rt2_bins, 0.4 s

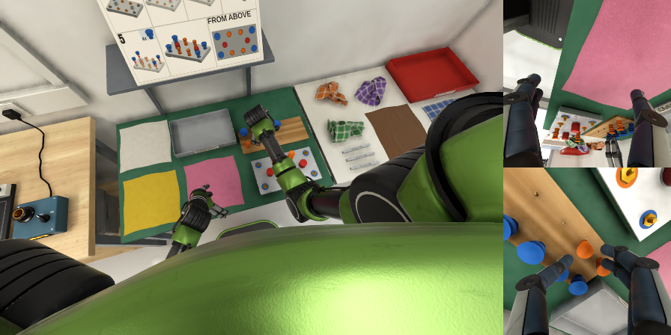R 545 -173 878, -7 5 -100, -82 57 9, 39, tips 0 -29 146, 12 28 147, -12 28 146. L 300 83 882, 12 -32 -94, 94 35 0, 126, tips 0 75 145, 12 -74 147, -12 -74 147. Base. Head -15 69. Camera 86 -14 1730, 35 -9 -93, -26 -97 0

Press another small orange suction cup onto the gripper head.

0 130 127 120 128 128 128 174 128 128 128 128 128 128 128 128 128 128 128 128 128 128 128 0 128 128 128 128 128 128 128 128 128 128 128 128 128 128
